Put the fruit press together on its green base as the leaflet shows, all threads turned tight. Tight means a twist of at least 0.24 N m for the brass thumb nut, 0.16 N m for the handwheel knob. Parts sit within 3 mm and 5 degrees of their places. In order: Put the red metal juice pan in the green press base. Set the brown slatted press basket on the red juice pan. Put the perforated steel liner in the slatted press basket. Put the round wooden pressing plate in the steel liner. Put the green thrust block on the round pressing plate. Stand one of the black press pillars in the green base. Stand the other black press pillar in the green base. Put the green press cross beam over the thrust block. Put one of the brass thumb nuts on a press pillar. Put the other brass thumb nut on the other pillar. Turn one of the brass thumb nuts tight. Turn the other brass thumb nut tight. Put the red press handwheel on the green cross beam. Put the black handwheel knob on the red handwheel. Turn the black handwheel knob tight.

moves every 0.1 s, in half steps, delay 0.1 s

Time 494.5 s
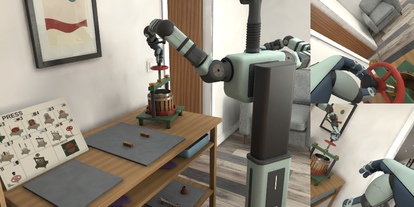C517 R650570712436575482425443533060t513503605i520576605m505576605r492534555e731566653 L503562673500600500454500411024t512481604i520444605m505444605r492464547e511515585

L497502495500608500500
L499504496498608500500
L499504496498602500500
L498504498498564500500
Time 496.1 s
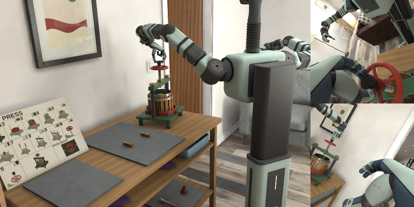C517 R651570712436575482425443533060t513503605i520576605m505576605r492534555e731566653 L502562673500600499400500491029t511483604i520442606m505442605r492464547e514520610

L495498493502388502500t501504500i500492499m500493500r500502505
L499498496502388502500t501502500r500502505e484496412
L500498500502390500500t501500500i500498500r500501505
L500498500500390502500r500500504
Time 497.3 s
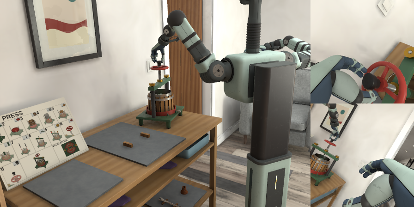C517 R650570712436575482425443533060t513503605i520576605m505576605r492534555e731566653 L502562673501600500583499445041t512487604i520434605m505434605r492466555e527504594

L498500498500398502500e616498618
L501496496502438502500t500495500i500505500m500505500
Lt501501500i500505500m500505500
L494500491500502500500t501500500i500501500m500501500
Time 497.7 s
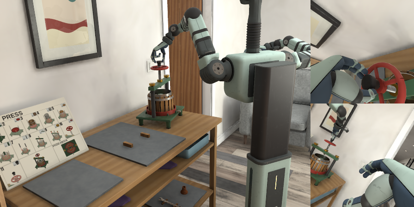C517 R651570712436574482425443533060t513503605i520576605m505576605r492534555e731566653 L502562673500600500599500510031t512483604i520439605m505439605r492466555e546503615

L493500493500512498500t501489498i500505499m500505499r500500499
L498500498500530498500t502474493i499511497m500510496r500500498
L500500498500548500500t504462484i498517494m499516493r500500497
L498498498500556500500t504463484i498517494m499514494
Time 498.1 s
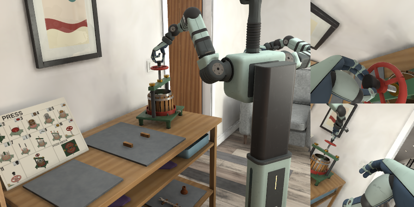C517 R650570712436575482425443533060t513503605i520576605m505576605r492534555e731566653 L502563673501600500600499501024t513481604i520444605m505445604r492466555e544501612

L496498497500562498500t503466486r500500498
L496500497500580498500t502470488i498516495m500513495r500500498
L496500497500594498500t501476492i498512497m500510497r500500498
L498500498500604498500t500482495i499508498m500506498r500500498e398544414
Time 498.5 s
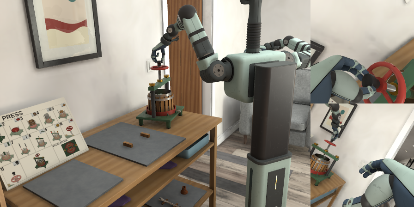C517 R651570712436575482425443533060t513503605i520576605m505576605r492534555e731566653 L502563673500600499589500454023t514479604i520444605m505445604r492466552e535500597

L498500498500604498500t500487497i499506499m500504499r500500498e389568432
L498500498500608498500t499491498i499505499m501503499r500499498e403574453
L499500496498606500500t499494498i499504499m501502499r500499498e424570482
L501502496498606500500t499496499i500503499m500501500
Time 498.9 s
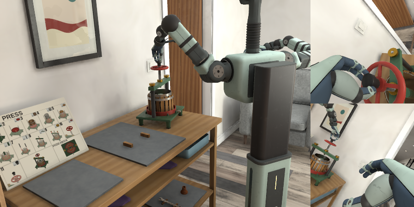C517 R650570712436575482425443533060t513503605i520576605m505576605r492534555e731566653 L502562673500600500530500405024t514480604i520442605m505444605r492466549e515511582

L499502496498606498500i500505499r500499500
L499502496498608500500t499491498i499507498m500504499
L501502494498608500500t500484496i498511497m500508497
L501502494498608500500t500481494i498513496m500510496
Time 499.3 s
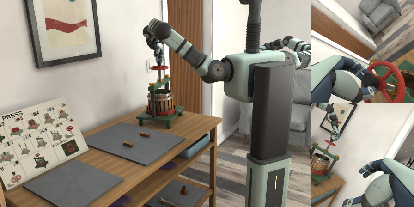C517 R650570712436575482425443533060t513503605i520576605m505576605r492534555e731566653 L502562673500600500453500412025t514480604i520441605m505443605r492465548e509518586

L499502494498606500500r500499499
L500502492498606500500t501482495
L500502492496600499500
L500502492496562499500t502483495i499512497r500500499
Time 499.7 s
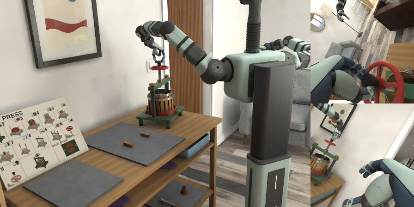C517 R651570712436575482425443533060t513503605i520576605m505576605r492534555e731566653 L502562673500600501407500463023t513478604i520442605m505443605r492464548e514518606

L498502491498524500500t502484496i499511497m500509497
Lt502485496m500508497
L498502491498500502500t503487497i499509498
Lt504488497m500507498
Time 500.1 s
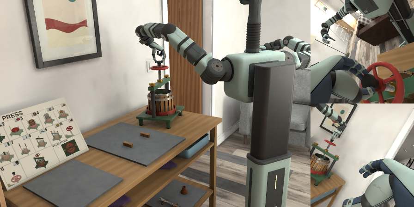C517 R651570712436575482425443533060t513503605i520576605m505576605r492534555e731566653 L502562673500600501400500500023t511479604i520443605m505443605r492464547e516520613

Lt503491498i499506498m500505498
L497502493498502500500t501497499i500502499m500502499
L497502493498504500500t499500500i500499500m500499500
L499502494498506502500t500501500
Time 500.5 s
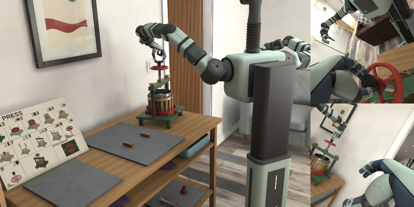C517 R651570712436575482425443533060t513503605i520576605m505576605r492534555e731566653 L502562673500600501400500501024t511479604i520442605m505443605r492464547e516520613

L499502494498498502500m500499500
L499502494498458500500t500501500i500499500
L499500496498412500500t500503500i500497500m500497500
L497498495500392502500t501508500i500493500m500493500r500501502
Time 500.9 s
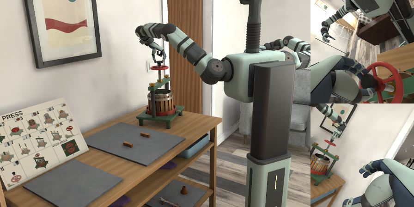C517 R650570712436575482425443533060t513503605i520576605m505576605r492534555e731566653 L502562673500600500400500498027t510480604i520441605m505441605r492464547e515519610

L497498495500388502500t502506500m501493500r500501504
L499498496500390502500m501496500r500501504
L500498500502388502500i499500500r500501505e478512423
L502498500502390502500m500501500r500501504
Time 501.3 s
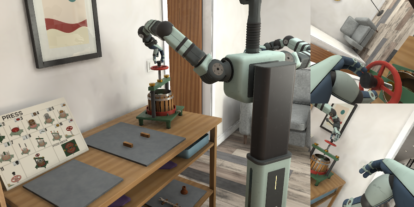C517 R650570711436575482425443533060t513503605i520576605m505576605r492534555e731566653 L502563672500600499438499421041t512487604i520434605m505434605r492465550e510517590

L500498500502390500500r500501504e496502467
L500498500502388500500e498502500
L498498498502388502500e507494530
L498498498502390502500
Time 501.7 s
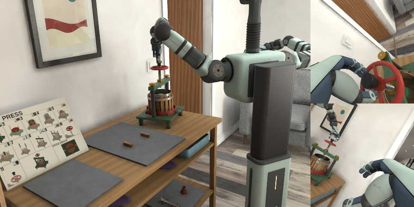C517 R650570712436575482425443533060t513503605i520576605m505576605r492534555e731566653 L502563673501600499516499401040t512487604i519435605m505434605r492466555e508518582

L500498500502390502500
L502500500500390502500e602428586
L502500498500390502500t500498500i500501500m500501500e632430598
L501498496500390502500t500495500i500505500m500505500e642456608
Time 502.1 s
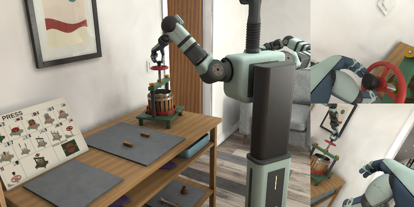C517 R650570712436575482425443533060t513503605i520576605m505576605r492534555e731566653 L502563673501600500577499437040t512487604i519435605m505434605r492466555e521508596

L497500495502398502500e627490612
L496498497502438502500t500496500i501505500m500505500
L496498497t500496500i501505500m500505500
L495500493500504500500i500504500
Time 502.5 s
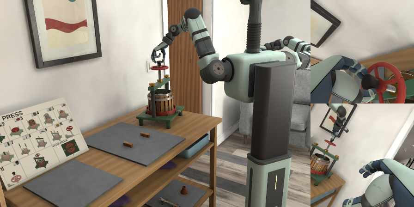C517 R651570712436574482425443533060t513503605i520576605m505576605r492534555e731566653 L502563673500600500599500511031t512483604i520440605m505439605r492466555e545503615

L496500491500514500500t500501500i499500500m500499500
L499498494500530500500t501490498i499503499m500503499r500500499
L500500498500548500500t501476493i499510497m499509496r500500498
L498500498500558498500t503464485i498517494m499516493r500500497
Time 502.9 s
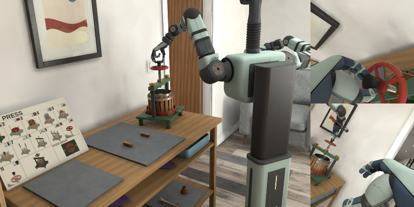C517 R650570712436575482425443533060t513503605i520576605m505576605r492534555e731566653 L502563673500600500600500501028t514483604i519443605m505442605r492466555e544502612

L496498497500562498500t503465484i498518493m499514493
L496498497500576498500t502469488i498517494m500513495r500500498
L496498497500594498500i498518494m500514494r500500498e425516411
L496500497500604498500t501473491i499514496m500512496r500500498e403542412
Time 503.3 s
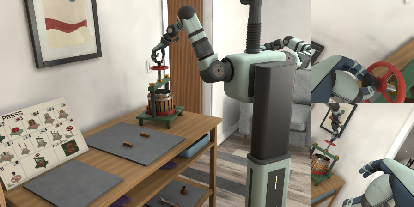C517 R651570712436575482425443533060t513503605i520576605m505576605r492534555e731566653 L502563673500600499589499454023t514479604i519443605m504445604r492466552e535500597

L499500496500606498500t500480494i499511497m500508497r500500498e401560430
L499500496500606498500t500485496i500509498m501506498r500500498e409570454
L498502498498606500500t499490498i499507499m501504499r500500498e424570482
L499502496498608500500t498493498i499505499m501503499r500499498
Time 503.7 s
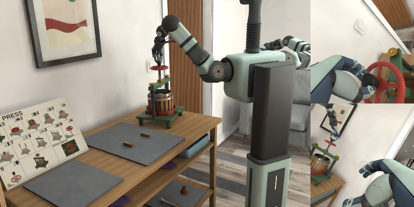C517 R650570712436575482425443533060t513503605i520576605m505576605r492534555e731566653 L502563673500600500539500408023t514479604i520442605m504444605r492466550e515511582

L499502496498606498500t498495499m500502500
L501502496498606498500t498496499i500505499
L499502494498606498500t499492498i499508498m500505499r500499500
L499504494498606498500t500486496i499511497m500507497
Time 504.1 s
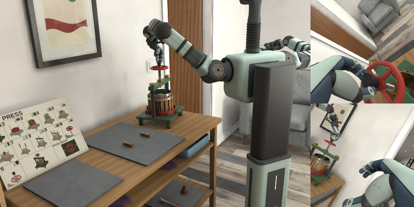C517 R650570712436575482425443533060t513503605i520576605m505576605r492534555e731566653 L502562673500600500452500412025t513480604i520442605m505443605r492465548e509517586

L499502494498608500500t501485496m500508497
L500502492498608500500t501484496i499512497m500509497r500499499
L500502492498600500500t501482495
L498502491498564500500t502482495i498512497
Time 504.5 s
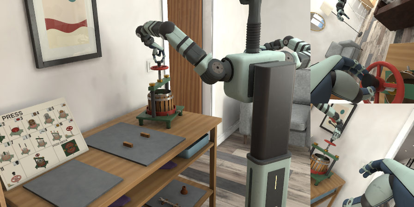C517 R651570712436575482425443533060t513503605i520576605m505576605r492534555e731566653 L502562673500600501404500471024t513479604i520442605m505443605r492464548e514518606

L498502491498524500500t502483495
Lt502485496i498511497
Lt503486496i499510497m500508497
Lt503489498i499507498m500506498
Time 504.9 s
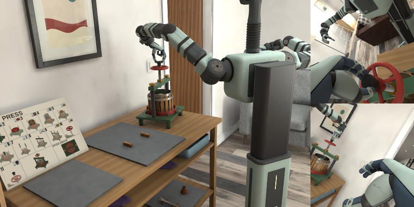C517 R651570712436575482425443533060t513503605i520576605m505576605r492534555e731566653 L502562673500600500400500500024t512479604i519443605m505443605r492464547e516520613

L497502493498502500500t501496499i500502499m500502499
L497502493498504500500t500500499i500499500m500499500
L497502493498506500500t500501500
L499502494500498502500m500499500
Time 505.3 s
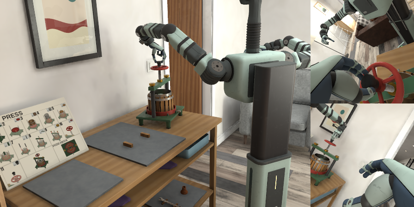C517 R651570712436575482425443533060t513503605i520576605m505576605r492534555e731566653 L502562673500600500400500502026t512480604i520442605m505443605r492464547e516520613

L499502494500456502500t500501500i500499500m500499500
L497500495500412500500t500503500i500497500m500497500
L497498495500392500500t501506500i500493500m500493500r500501502
L497498495500388502500m501492500r500501504
